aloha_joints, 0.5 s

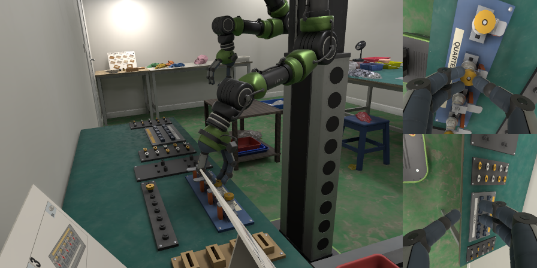R joints -9 -46 143 0 -108 2, 224 -198 249, 47 7 -88, 87 12 48, 26, tips 0 -22 145, 12 21 147, -12 21 147. L joints 16 -10 91 7 -42 169, 440 315 73, -1 0 -100, 99 15 -1, 10, tips 0 12 142, 12 -15 146, -12 -14 145. Torso joints 830. Base. Camera 706 1007 450, -30 -90 -31, -94 33 -6
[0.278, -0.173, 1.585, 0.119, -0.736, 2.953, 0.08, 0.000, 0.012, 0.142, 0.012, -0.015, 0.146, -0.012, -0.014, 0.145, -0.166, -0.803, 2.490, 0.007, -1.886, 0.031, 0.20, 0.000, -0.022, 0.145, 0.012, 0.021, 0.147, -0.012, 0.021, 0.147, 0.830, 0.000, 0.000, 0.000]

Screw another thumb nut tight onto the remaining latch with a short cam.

[0.320, -0.163, 1.568, 0.326, -0.789, 2.613, 0.00, 0.000, -0.002, 0.137, 0.012, -0.001, 0.141, -0.012, -0.001, 0.140, -0.168, -0.802, 2.490, 0.007, -1.887, 0.033, 0.20, 0.000, -0.022, 0.145, 0.012, 0.020, 0.147, -0.012, 0.021, 0.147, 0.830, 0.000, 0.000, 0.000]
